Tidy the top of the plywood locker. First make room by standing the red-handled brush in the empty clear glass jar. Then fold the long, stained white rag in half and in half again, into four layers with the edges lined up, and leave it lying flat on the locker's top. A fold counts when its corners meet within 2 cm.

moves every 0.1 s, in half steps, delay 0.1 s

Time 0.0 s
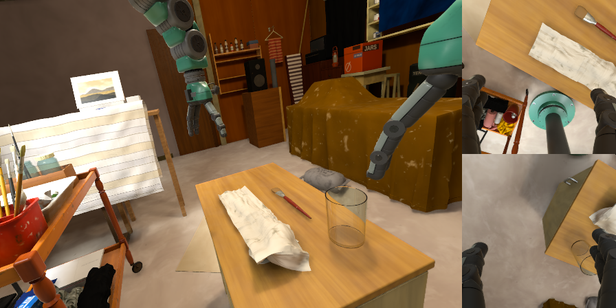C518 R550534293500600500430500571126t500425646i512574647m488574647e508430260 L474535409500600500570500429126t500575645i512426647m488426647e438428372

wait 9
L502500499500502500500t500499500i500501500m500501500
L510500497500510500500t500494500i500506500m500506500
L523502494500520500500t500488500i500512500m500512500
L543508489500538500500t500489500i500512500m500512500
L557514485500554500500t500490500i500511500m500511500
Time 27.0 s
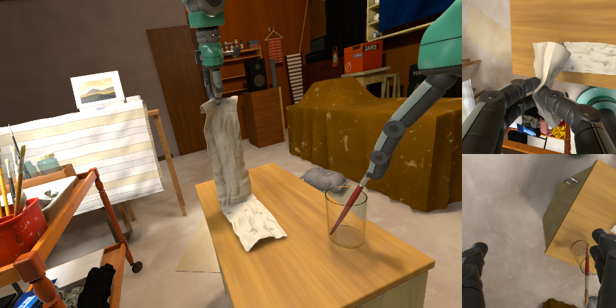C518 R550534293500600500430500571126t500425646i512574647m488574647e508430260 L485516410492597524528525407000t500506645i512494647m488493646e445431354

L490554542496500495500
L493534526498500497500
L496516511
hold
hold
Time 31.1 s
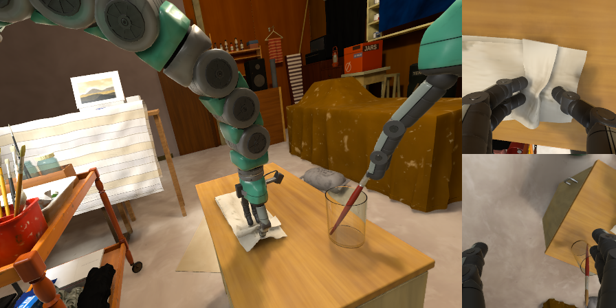C518 R550534293500600500430500571126t500425646i512574647m488574647e508430260 L500593365497600508531509405042t500531646i512472647m488470647e468474338

hold
hold
L501498502
L500498503
L500498503
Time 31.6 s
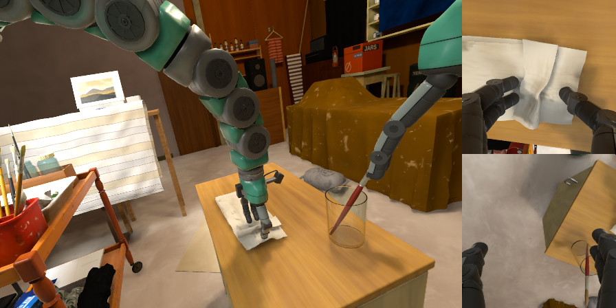C518 R550534293500600500430500571126t500425646i512574647m488574647e508430260 L500593365498600508530509405050t500534646i512467647m488467647e468474339

L498494504496500498500
L496488511486500496500
L495482517474500493500
L495478517467500491500
L494478518466500489500
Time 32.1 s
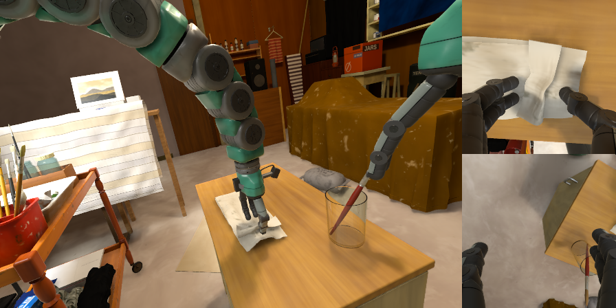C518 R550534293500600500430500571126t500425646i512574647m488574647e508430260 L500590367502600495531495405050t500534646i512467647m488467647e465470351

L494486518467500491500
L494498518473500491500
L495516517
L498528507
L506522482
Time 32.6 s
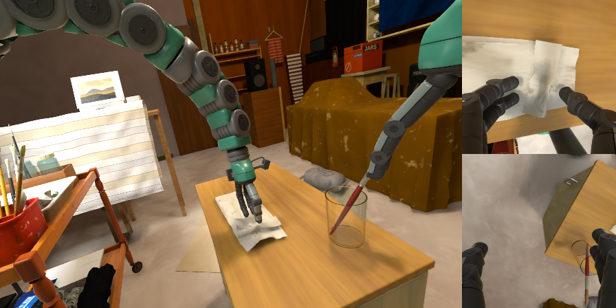C518 R550534293500600500430500571126t500425646i512574647m488574647e508430260 L499589371509596474529473408050t500534646i512467647m488467647e460473367

L512510460
L516502446
L517498441
L518496439
L519490441t500495500i500505500m500505500
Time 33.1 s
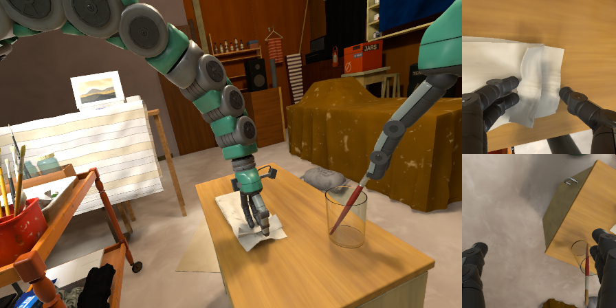C518 R550534293500600500430500571126t500425646i512574647m488574647e508430260 L502591359508596474530473408050t500534646i512467647m488467647e465473355

L519484447t500497499i500503499m500503499
L513472464t500499500i500501500m500501500e511472466
L500446500t500498500i500501500m500502500
L488434533t500493499i500506499m500506499
L479454563504500502500t500498500i500502500m500502500
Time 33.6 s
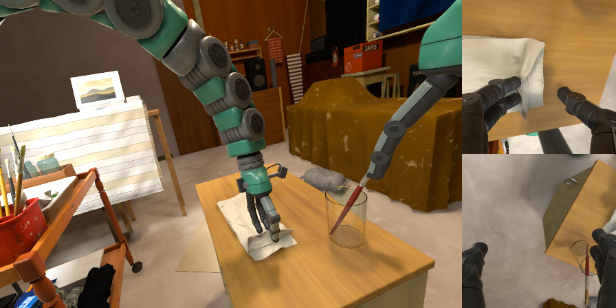C518 R549534293500600500430500571126t500425646i512574647m488574647e508430260 L505582352509596474530473408043t500531645i512470647m488470647e465464348

L474480580508502504500t500495499i500504499m500504499
L471496592511500504500t500502501i500499501m500499501
L469502599512500506500
L467504603514500504500
L469504602512500503500t500501500
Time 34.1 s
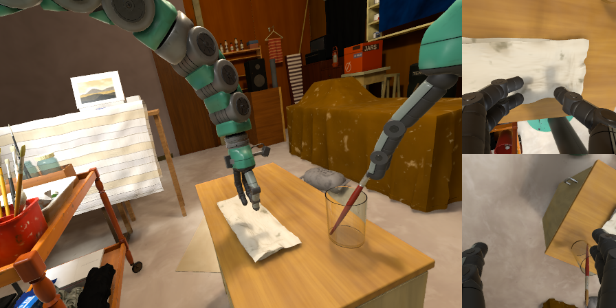C518 R550534293500600500430500571126t500425646i512574647m488574647e508430260 L497578375505598482530482406039t500529646i512472647m488472647e459463362

L466506599512500503500
L466506599511500504500
L469504599511502504500
L469504599512500503500
L468504595512500503500
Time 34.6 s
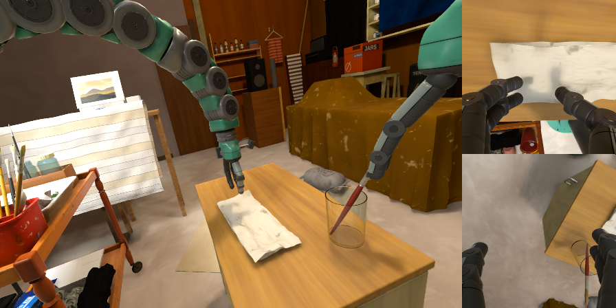C518 R550534293500600500430500571126t500425646i512574647m488574647e508430260 L488579402502600493530492405040t500529645i512472647m488472647e451467379

L472504581511500501500
L481504556508500501500
L489502532
L496500514
L498500504
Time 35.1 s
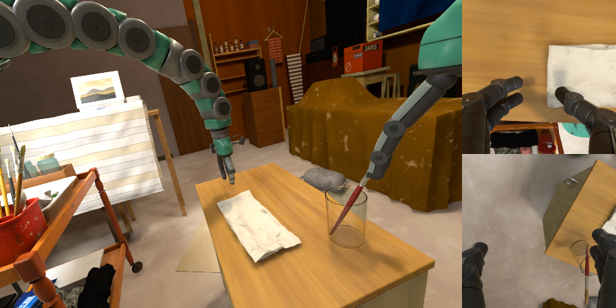C518 R550534293500600500430500571126t500425646i512574647m488574647e508430260 L483580419501600499530499405040t500529645i512472647m488472647e446469387

L500500500501500502500
hold
hold
L503504490500498500500
L504510479500496500500
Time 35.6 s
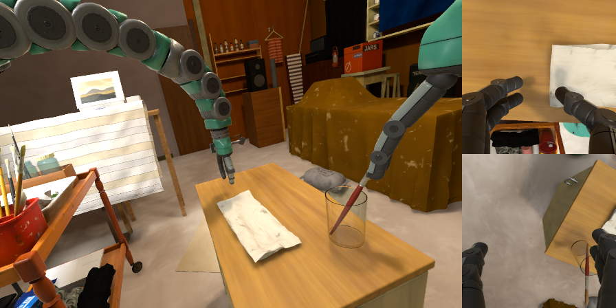C518 R550534293500600500430500571126t500425646i512574647m488574647e508430260 L483580419500600500530500405040t500529645i512472647m488472647e447470386

L508520465500494500500
L509532457500492500500
L508548465500494500500
L505558483
L502548496
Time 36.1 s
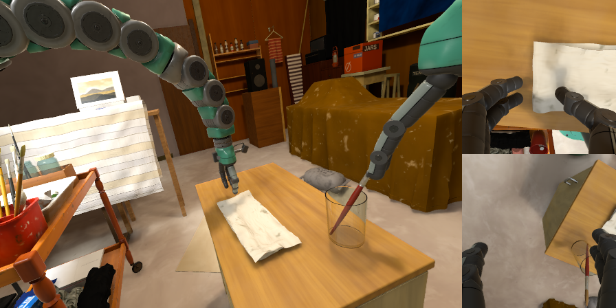C518 R550534293500600500430500571126t500425646i512574647m488574647e508430260 L484589410500600500535500406040t500529645i512472647m488472647e451476382

L500532500t500497500i500504500m500504500
L502516499t500495500i500506500m500506500
L502506496t500495500i500506500m500506500
L502504496t500501500i500506499m500506499
L499504496i500506499m500506499
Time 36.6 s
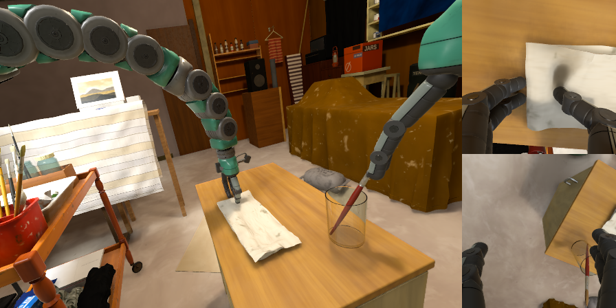C518 R550534293500600500430500571126t500425646i512574647m488574647e508430260 L485595409500600499535500406031t500525645i512477647m488478647e451479382

L501504494i500506500m500506500
hold
L502502493i500505500m500505500
Li500506500m500505500
L502502493i500506500m500505500
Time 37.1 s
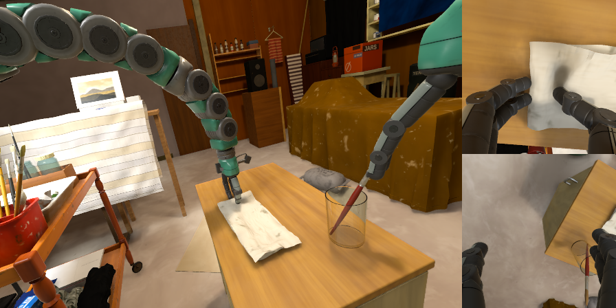C518 R550534293500600500430500571126t500425646i512574647m488574647e508430260 L485595408500600500535500406025t500527645i512484647m488485647e452479381

Li500506500m500505500
L502504493i500506500m500506500
Li500506500m500506500
L502504493i500507499m500506499
L502504493i500507499m500507499
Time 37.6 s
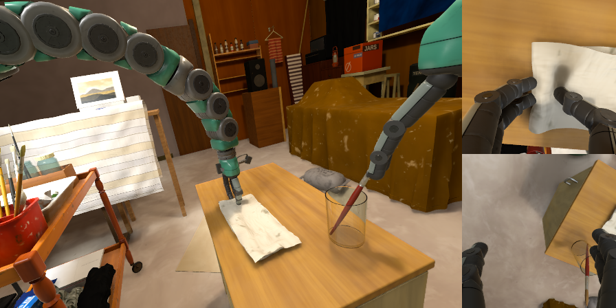C518 R550534293500600500430500571126t500425646i512574647m488574647e508430260 L486595407500600500535500406019t500527645i512491648m488492647e452478380

Li500507499m500506499
L501504494i500506500m500505500
L502502496t500497500i500503499m500502499e509496495
L500502497t500491498i500506497m500506497
L499502498t500485496i500510495m500510495
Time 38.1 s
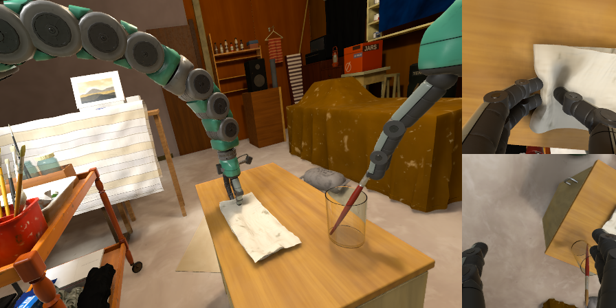C518 R550534293500600500430500571126t500425646i512574647m488574647e508430260 L486595406500600500535500406010t500526645i512498646m488499646e453478380

Lt500486496i500510495
Lt500488496m500508496
Li500508496
L500500500m500509496
L500496500
L500492500
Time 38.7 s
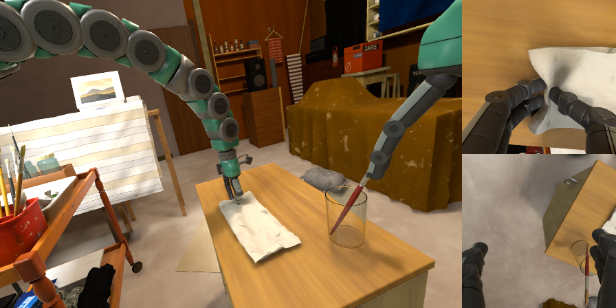C518 R550534293500600500430500571126t500425646i512574647m488574647e508430260 L486595406500600500535500406002t500520644i512502645m488502645e453478380

L500482497i500509496
L504470492
L514454469506500501500t500488496
L521442443511502504500
L527442428512502506500
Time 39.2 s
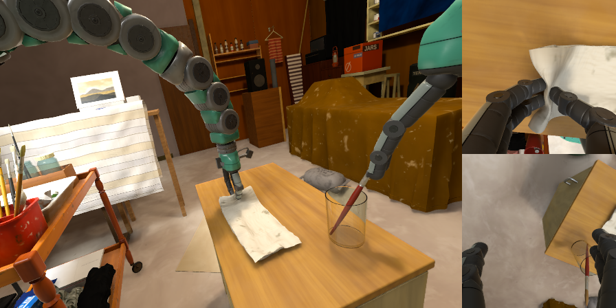C518 R550534293500600500430500571126t500425646i512574647m488574647e508430260 L488585399499600504535504406002t500520644i512502645m488502645e456469368

L531446424515502506500
L530458419516500508500
L532472415519500508500m500509495
L533496413517502509500e536502395
L531520414513502507500t500488496e535518413
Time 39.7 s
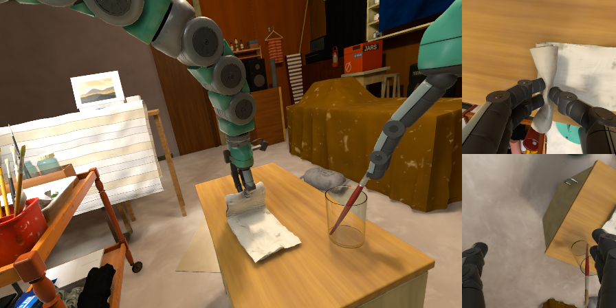C518 R550534293500600500430500571126t500425646i512574647m488574647e508430260 L497576378493598520533521408002t500520644i512501646m488502645e465463338

L528538419508500504500e532528434
L526544433504500502500e525534454
L518538452i500510495
L512524473
L504512489
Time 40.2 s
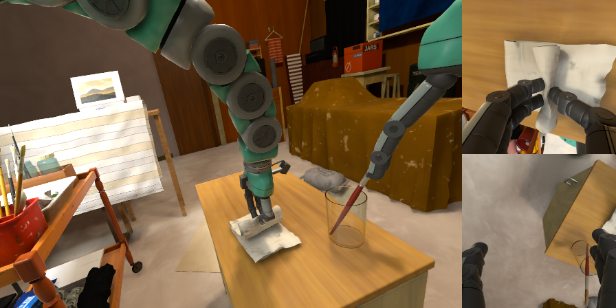C518 R550534293500600500430500571126t500425646i512574647m488574647e508430260 L502585363491597524532526409002t500520644i512502646m488501645e471470327

Lm500510495
hold
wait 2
L502500493
L505502483
L509506473
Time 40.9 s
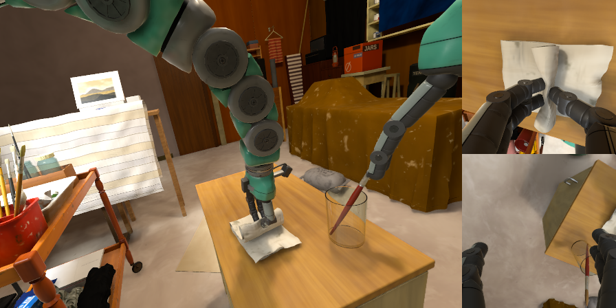C518 R550534293500600500430500571126t500425646i512574647m488574647e508430260 L503586361491597524532525409002t500520644i512502646m488502646e471471325

L511512463
L513520464e514512476
L512526470i500509495m500509495e519514482
L507524477t500495498i500498499m500498499
L504516486t500508501i500479502m500479502
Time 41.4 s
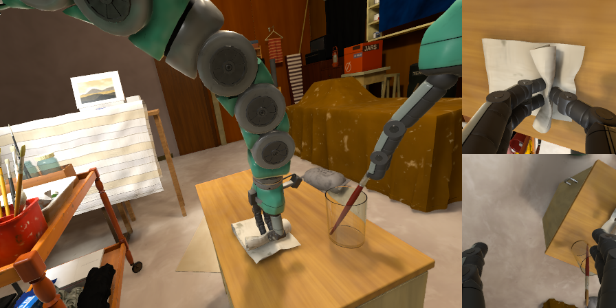C518 R550534293500600500430500571126t500425646i512574647m488574647e508430260 L505590353491597524532526409002t500520644i512501646m488501646e474475321

L502508493t500518501i500465501m500465501
L502502499t500519502i500470501
Li500477500m500477500
Lt500505500
L502496496
